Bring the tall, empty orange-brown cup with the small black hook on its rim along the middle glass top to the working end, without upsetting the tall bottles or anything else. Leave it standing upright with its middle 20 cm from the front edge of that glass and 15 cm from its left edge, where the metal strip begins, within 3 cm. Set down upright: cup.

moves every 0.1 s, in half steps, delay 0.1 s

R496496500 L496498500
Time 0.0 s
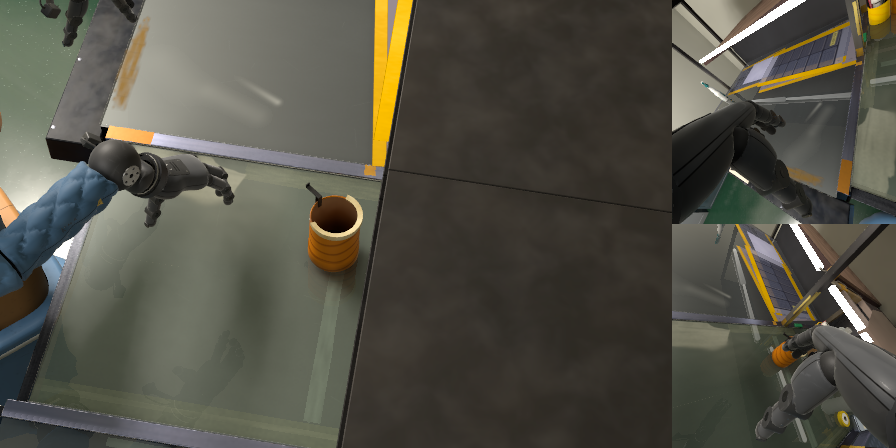C556 R456864501500600500581500558096t517487622i529606624m506607625r482607621e384815429 L414859589500600500419500442096t517513622i529394623m506393625r482393621e363802647

R496502500e498512504 L498502500e490532497
R498516500e495534509 L498516500e473586493
R498534500e493552511 L496536500e462622486
R496546500e491558511 L496546500e459632477
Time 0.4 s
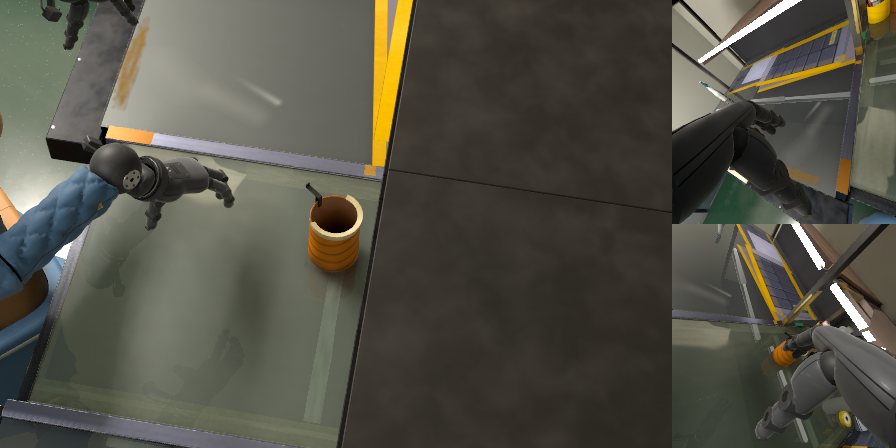C556 R456868501500600500581500558096t517487622i529606624m506607625r482607621e383821431 L414864589499600500419499442096t517513622i529394623m506393625r482393621e358818645

R496548500e491558511 L498550500e458628469
R498542500e493554511 L498544500e462612468
R498536500e495550509 L496536500e466602464
R498524500e499544506 L496526500e469596459
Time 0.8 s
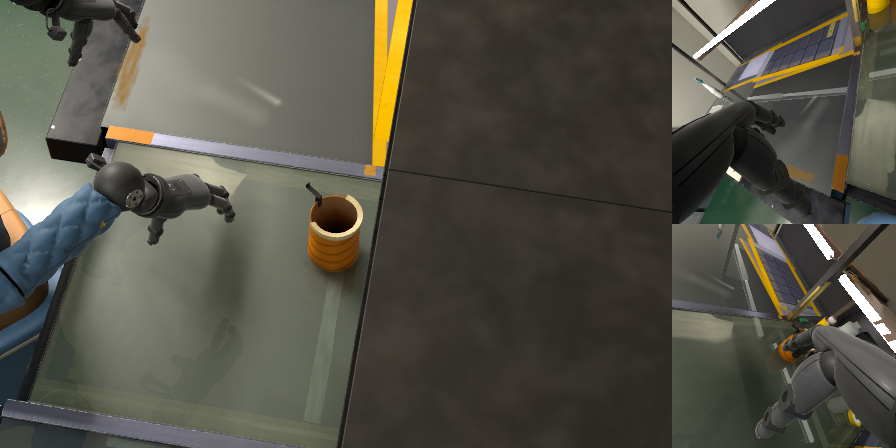C556 R456878501500600500581500558096t517487622i529606624m506607625r482607621e381831432 L414873589499600500419499442096t517513622i529394623m506393625r482393621e351838640

Re500530504 Le473576457
hold
hold
hold
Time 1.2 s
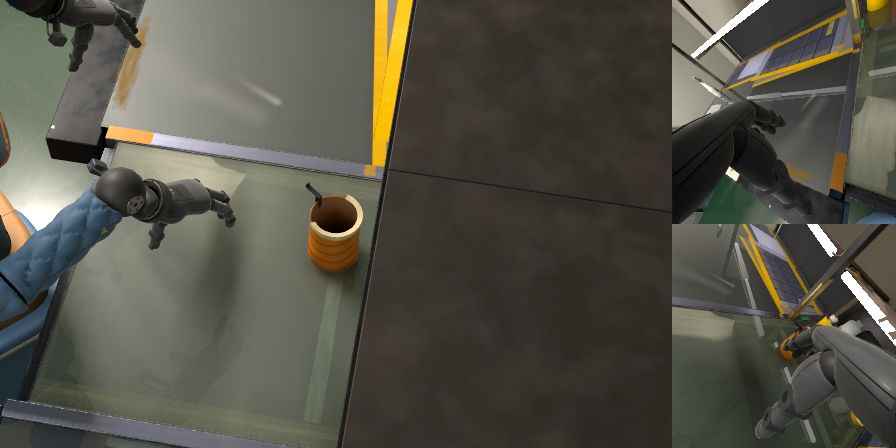C556 R456880501500600500581500558096t517487622i529606623m506607625r482607621e381837433 L414875589500600500419500442096t517513622i529394623m506393625r482393621e346853633

hold
hold
Rt500497499i500504498m500502499
Rt500489495i501513493m500508495r500505498
Rt500482490i502519488m500515490r499509495
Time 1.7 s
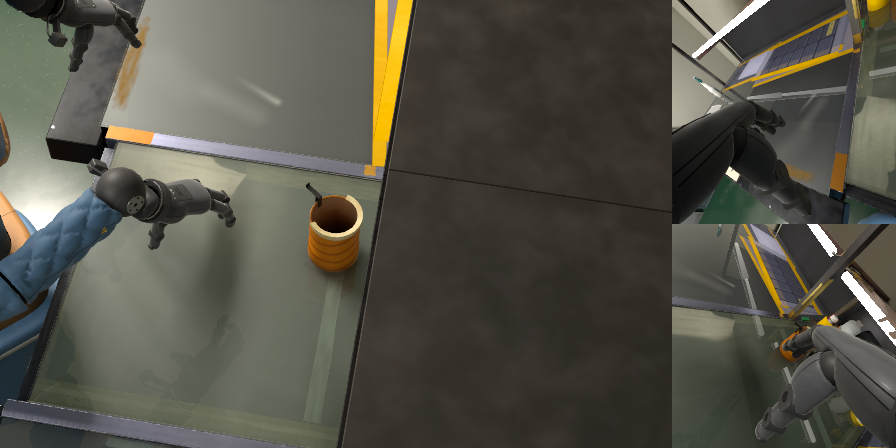C556 R456880501500600500581500558096t517486621i529607623m506608624r482607621e381837433 L414876589500600500419500442096t517513622i529394623m506393625r482393621e346853633

Rt500481487i502520486m500516489r498518488
Rt500486490i502514488m500515489r498518486
Rt500492493i501507492m500511492
Rm500506495r499507493
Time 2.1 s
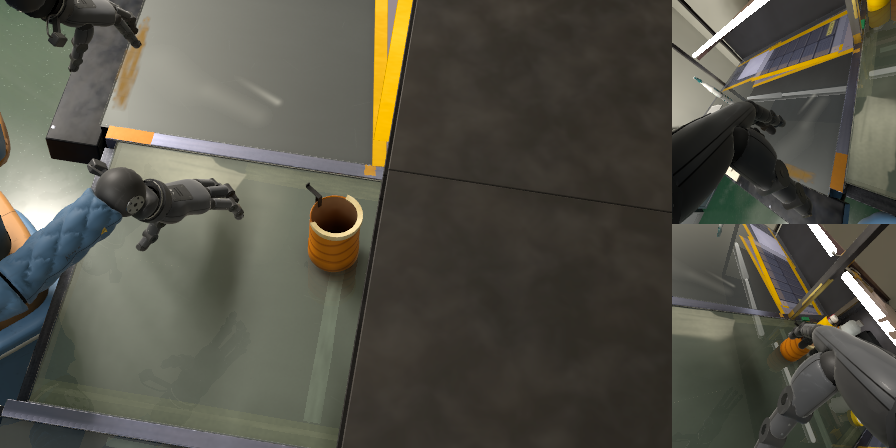C556 R456880501500600500581500558096t517464608i532629608m506629610r480627607e381837433 L414876589500600500419500442096t517513622i529394623m506393625r482393621e346853633

hold
hold
R510506497510506501500r500501500
R521514494520514500500
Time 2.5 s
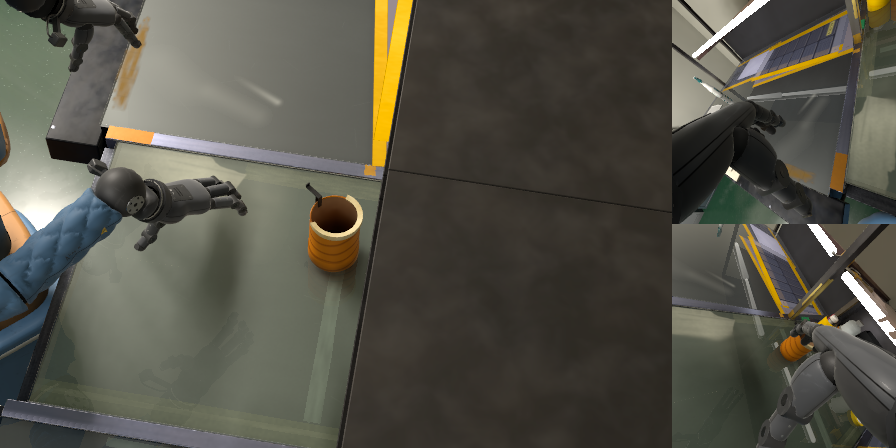C556 R457881501499600503582499557096t517463607i532629606m506631608r480631604e380838434 L414876589500600500419500442096t517513622i529394623m506393625r482393621e346853633

R529520489526520501500
R535522488529520503500
R537524490530522503500
R535524492530522501500
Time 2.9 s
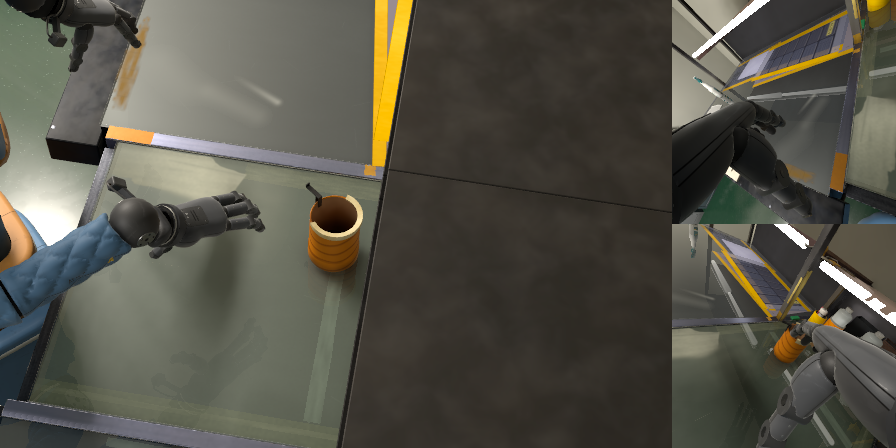C556 R465886499500597524590490542096t517463607i532629606m506631608r479631604e377843438 L414876589500600500419500442096t517513622i529394623m506393625r482393621e346853633

R535524492530522501500
R535526492530522501500
R535526492530522501500
R534524494530522503500
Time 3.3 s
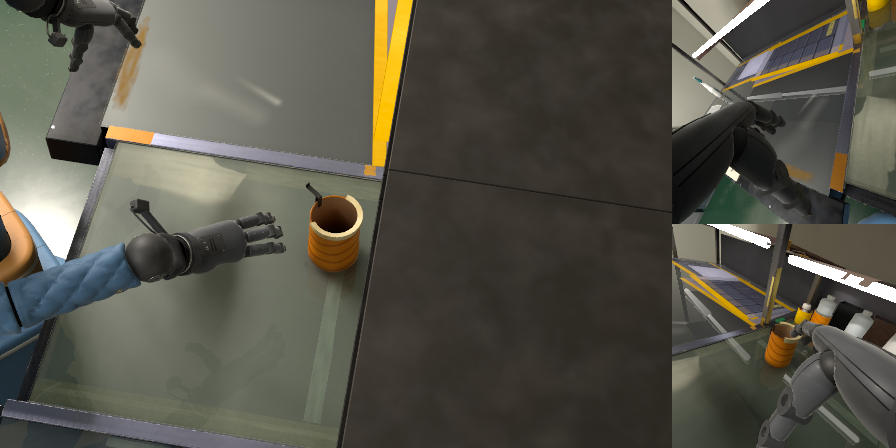C556 R474892498505589546596483523096t517463607i532629606m506631608r479631604e377849443 L414876589500600500419500442096t517513622i529394623m506393625r482393621e346853633

R534524494530522503500
R536526496530522501500
R536524498530522501500
R534524500530522501500
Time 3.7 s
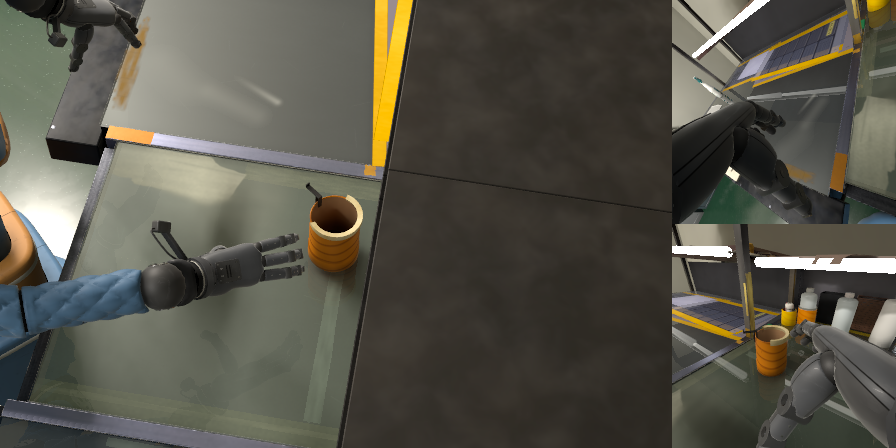C556 R483897498512576564598482503096t517463607i532629606m506631608r479631604e379855450 L414876589500600500419500442096t517513622i529394623m506393625r482393621e346853633

R534526502530522503500
R535526504530522503500
R535524504530522501500
R533524506530522501500
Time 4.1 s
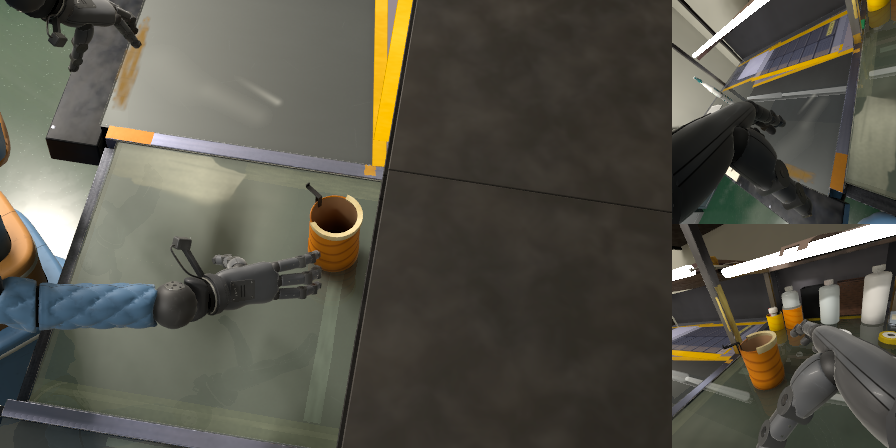C556 R490903499522561576598484485096t517463607i532629606m506631608r479631604e381861458 L414876589500600500419500442096t517513622i529394623m506393625r482393621e346853633

R533522510530522503500
R534522514530522503500
R532520518528522501500
R527520521526520501500
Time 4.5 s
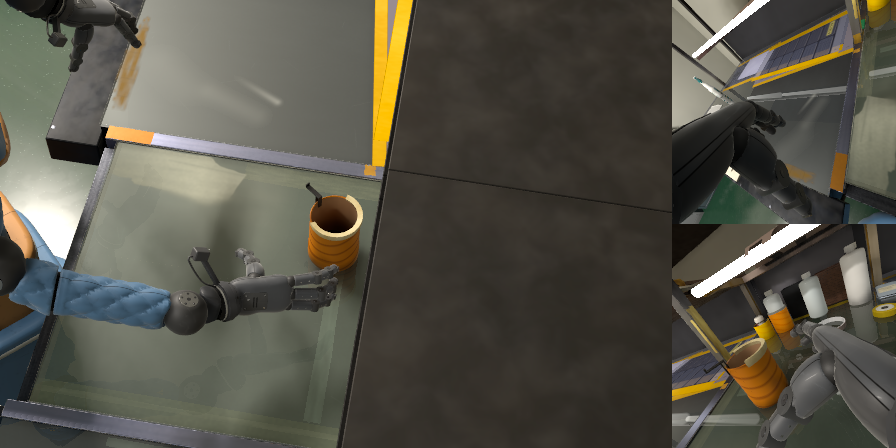C556 R499908501534542584594492466096t517463607i532629606m506631608r479631604e386867472 L414876589500600500419500442096t517513622i529394623m506393625r482393621e346853633

R523516522524518501500
R516510520520516502500
R508502513
R500498504504502500500
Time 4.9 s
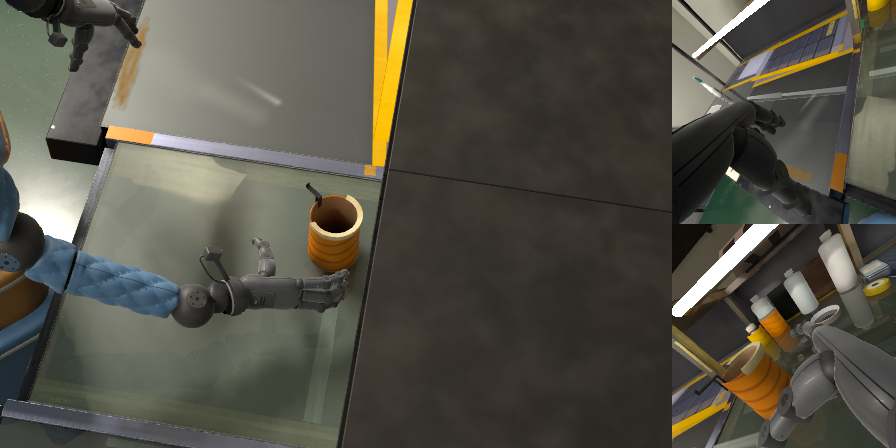C556 R504911506544528585589500454096t517463607i532629606m506631608r479631604e391870485 L414876589500600500419500442096t517513622i529394623m506393625r482393621e346853633

hold
hold
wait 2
R496494500
hold
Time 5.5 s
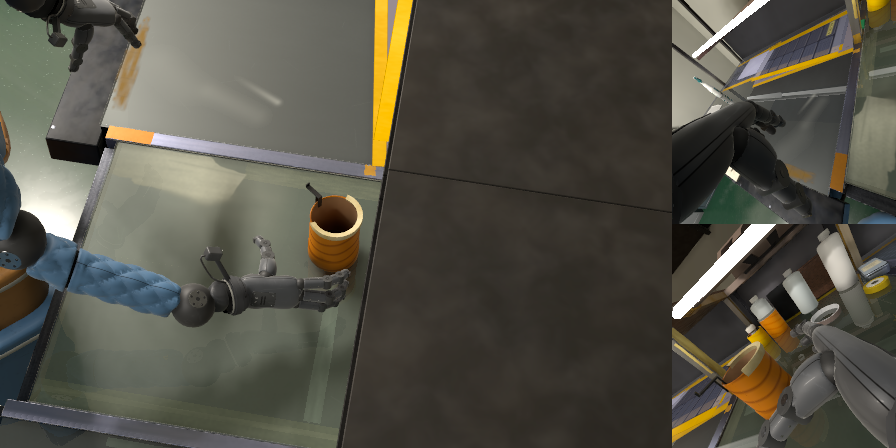C556 R504911506544527585589500454096t517463607i532629606m506631608r479631604e391870486 L414876589500600500419500442096t517513622i529394623m506393625r482393621e346853633

R496494500
hold
hold
R516504516
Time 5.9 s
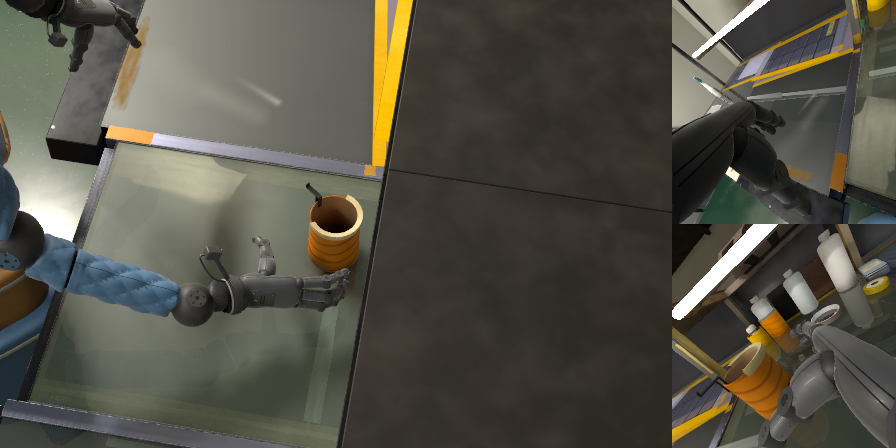C556 R504910506544527585589500454096t517463607i532629606m506631608r479631604e391870486 L414876589500600500419500442096t517513622i529394623m506393625r482393621e346853633

R534512534t500502502i500498503m500497503r500497503
R543510543t500506506i499492507m500492507r501491507
R539508544t500511509i499489510m500488510r501487510
R531504541498502500500t500511507i499487509m500487509r501487509
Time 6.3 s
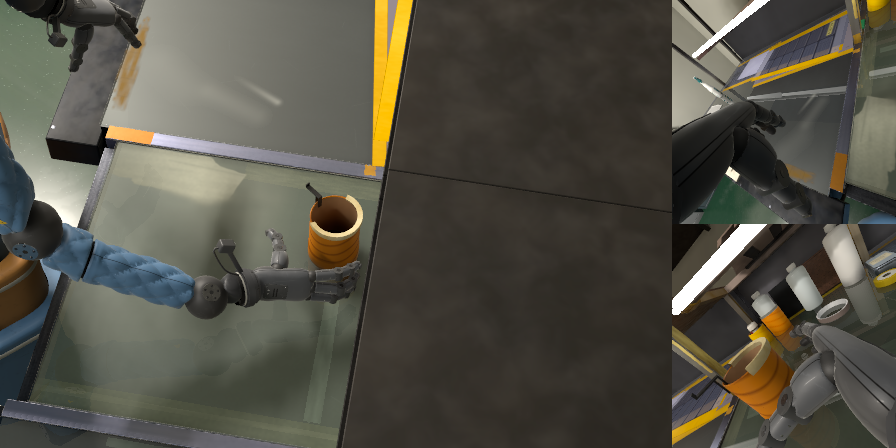C556 R510913512544527585589500454096t517465609i531627609m506628611r480628607e399869491 L414876589500600500419500442096t517513622i529394623m506393625r482393621e346853633

R524502535t500513507i499487509m500487509r501488508
R518500530i499487508m500487507r501489507
R511498523i499489506m500489505r501490505
R504496514t500503501m500494502r500496503
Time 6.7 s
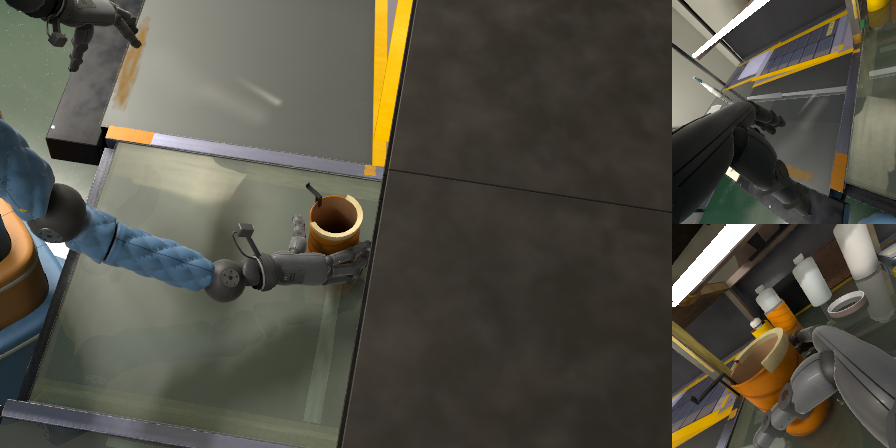C556 R517914520545528585588500453096t517480619i530612621m506612622r482612618e407866497 L414876589500600500419500442096t517513622i529394623m506393625r482393621e346853633

Rt500504502i500499501r500496501
Rt500505502m500499500r500498500
Rt500506502m500497500r500495500
Rt500510502m500491500r501492500
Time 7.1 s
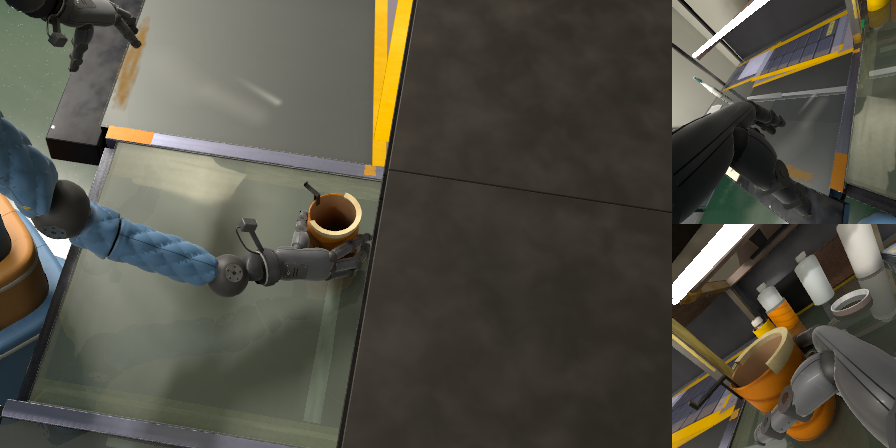C556 R518914522545528585588500453096t517485621i529605624m506606624r482605621e408866498 L414876589500600500419500442096t517513622i529394623m506393625r482393621e346853633

Rt500510502m500488500r501488500
Rt500505501m500488500r501488500
R498496500t500507501i500496501m500502500r500499500
Rt500514503i499491503m500503501r500503500
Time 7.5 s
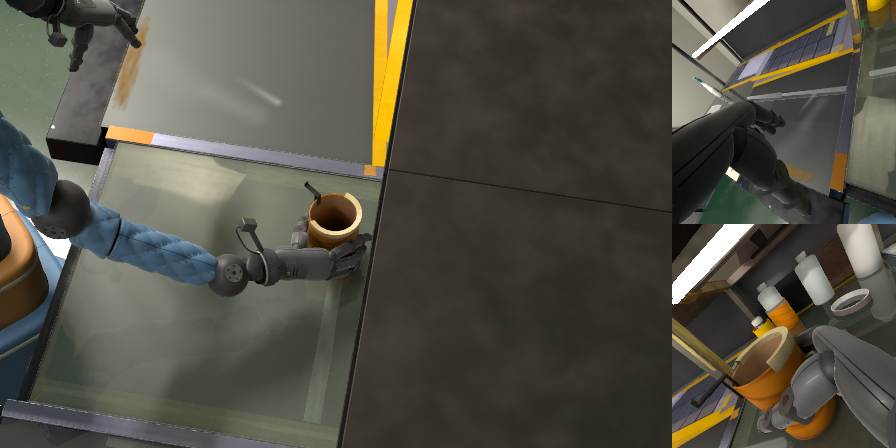C556 R517914522545528585588500453092t517492623i529606624m506595624r483595621e408866498 L414876589500600500419500442096t517513622i529394623m506393625r482393621e346853633

Rt500520503i499490503m500501501
Rm500498500r500499500
hold
R498490498m500498500
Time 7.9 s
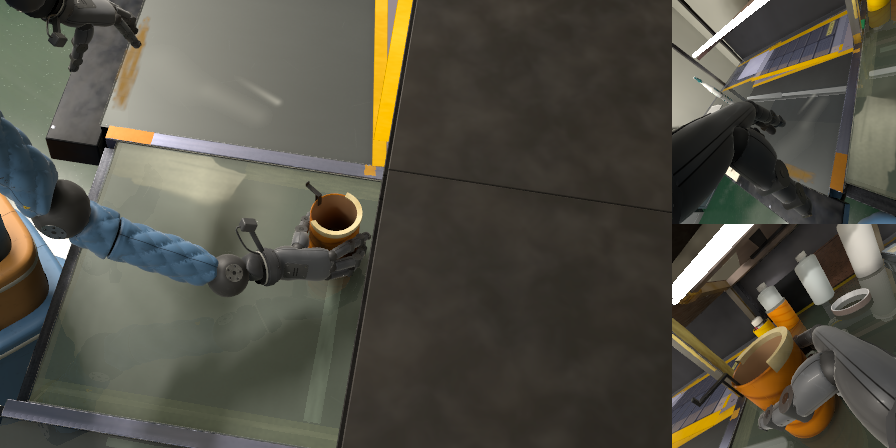C556 R518914522545528585588500453087t517496624i529603625m506597625r483597621e408866498 L414876589500600500419500442096t517513622i529394623m506393625r482393621e346853633

R498482498
R498474500
R496472502
R496480500
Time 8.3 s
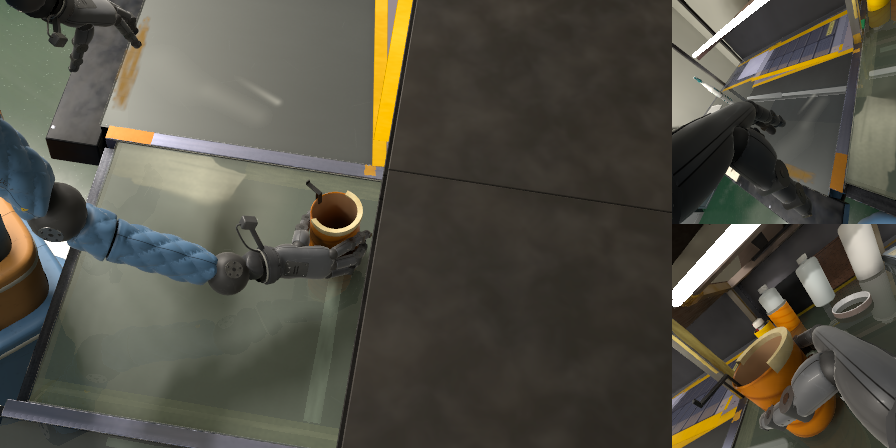C556 R518912522545528585588500453087t516496624i529603625m506597625r483596621e406867497 L414876589500600500419500442096t517513622i529394623m506393625r482393621e346853633

hold
hold
hold
R473494507500496500500t503516502i499491503
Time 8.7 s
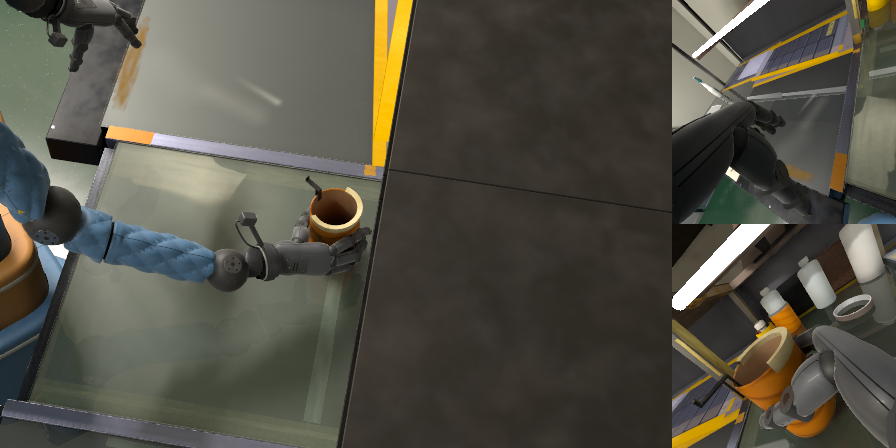C556 R518910522545528585588500453087t516496624i529603625m506597625r483596621e404867496 L414876589500600500419500442096t517513622i529394623m506393625r482393621e346853633

R443494513500492500500
R419494517500490500500
R410492520502490500500e419516477
R402494525502488500500e417512477
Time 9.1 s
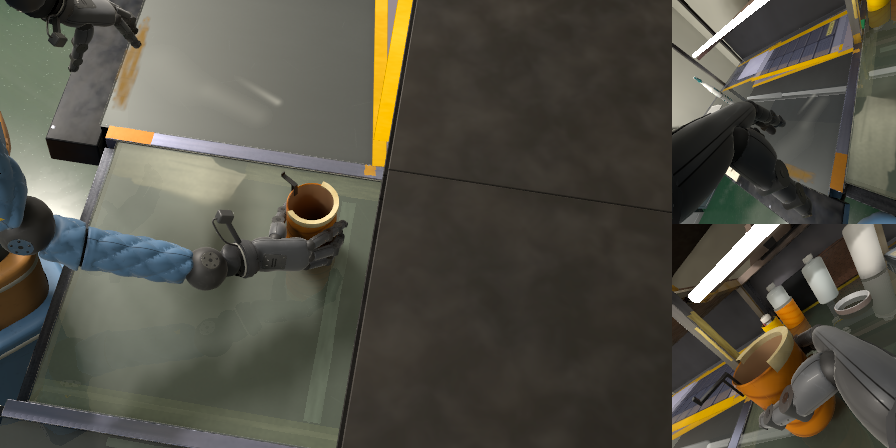C556 R505909525540528587591500458086t517497624i529601625m506597625r483596621e394870493 L414876589500600500419500442096t517513622i529394623m506393625r482393621e346853633

R400494524502486500500
R398496524502486498500
R400496524500488498500e423494477
R404498523500488500500e430490472
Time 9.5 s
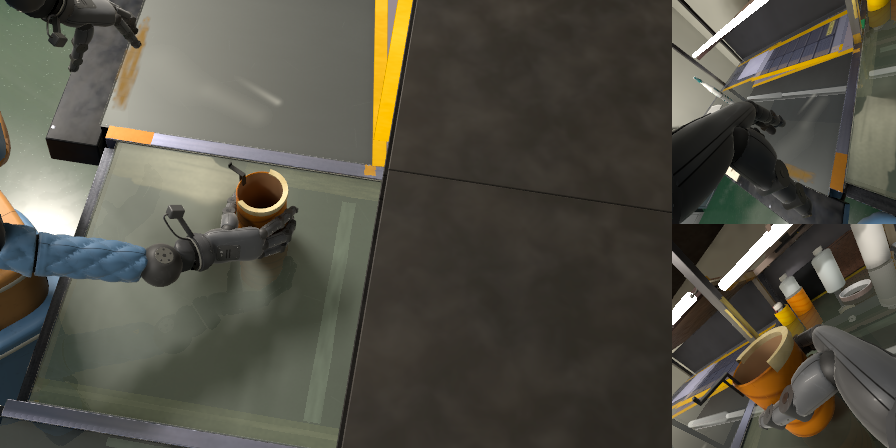C556 R483909530532528591594500467086t517497624i529601625m506597625r483596621e375872489 L414876589500600500419500442096t517513622i529394623m506393625r482393621e346853633

R410500520502488500500e439488477
R424504519502488500500e452490483
R437508515500490500500e461492494
R455512509e473496507
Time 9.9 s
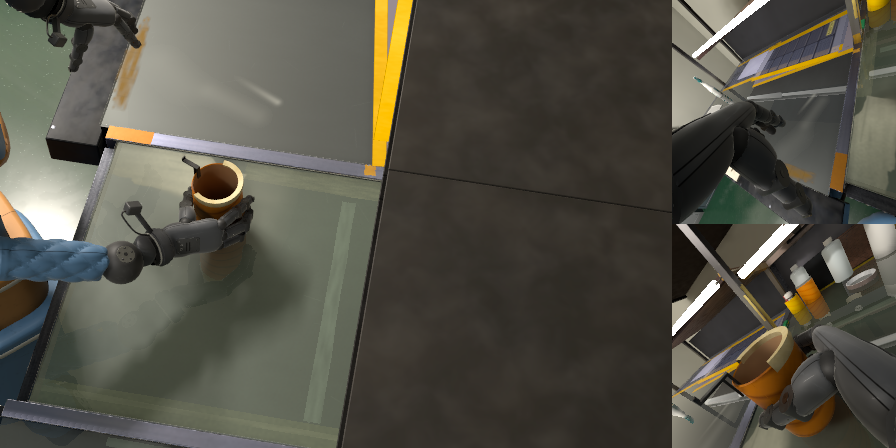C556 R464910534524528593597500475086t517497624i529601625m506597625r483596621e361869483 L414876589500600500419500442096t517513622i529394623m506393625r482393621e346853633

R469516508e485498508
R484516504e498500502
R494512501e506500499
R498506500t501514502i500493502m500497500e508500499
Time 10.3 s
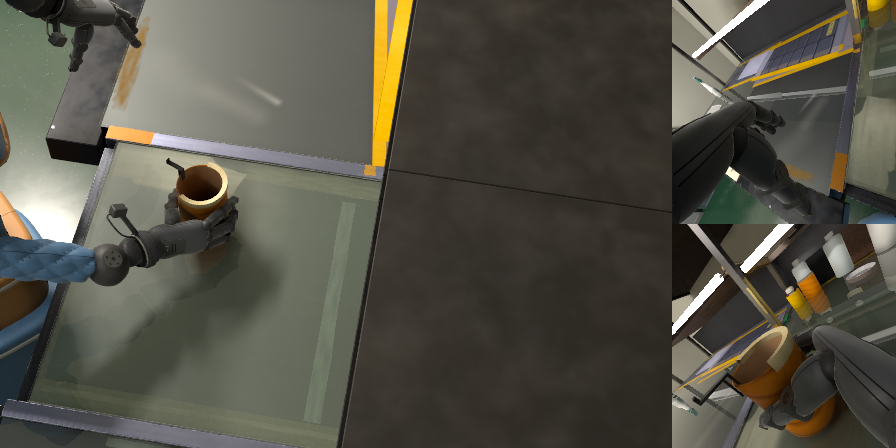C556 R459914536523528593597500476086t517497624i529601625m506597625r483596621e357869485 L414876589500600500419500442096t517513622i529394623m506393625r482393621e346853633

R498500500
hold
hold
Rt500511501i500493502m500499500
R498496498t500504501i500498501r500499500
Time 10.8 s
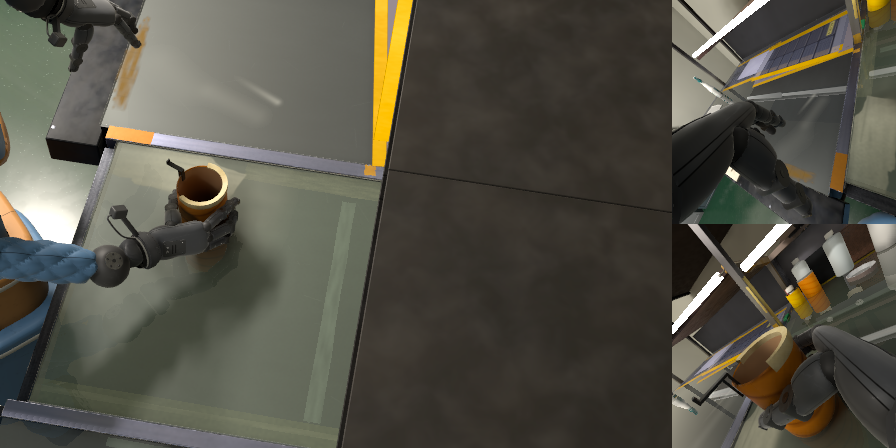C556 R459914536523528593597500476087t517496624i529603624m506596625r483596621e357869484 L414876589500600500419500442096t517513622i529394623m506393625r482393621e346853633

Rt500499500i500501500m500501500r500501500
Rt500499500m500502500r500502500
Rt500499500i500502499m500502500r500503500
R498496498t500499500i500502499m500503500r500503500
R498496496t501495499i501508496m500508500r499507500
